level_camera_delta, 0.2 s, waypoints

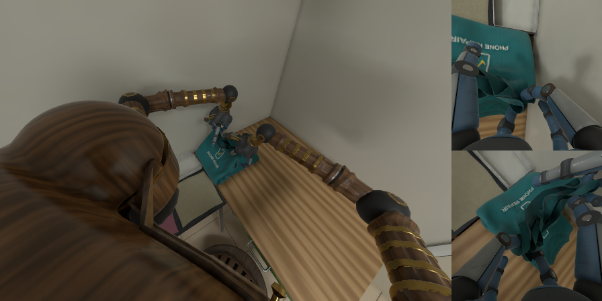R 54 674 546, -40 85 33, 77 12 62, 2, tips 0 -9 178, 115 0 177, 1 13 179, -80 0 179. L -62 657 720, -28 95 14, -95 -30 8, 0, tips 0 -4 166, 122 0 174, 0 -20 185, -53 0 179. Base. Head 40 50. Camera 1647, 0 77 64, 100 0 0

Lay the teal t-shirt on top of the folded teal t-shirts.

R513512509500500500498t500512493i500500500m499489494r500500500 L514514510501500499500t500496497i501500500m500510496r499500500 B500500500
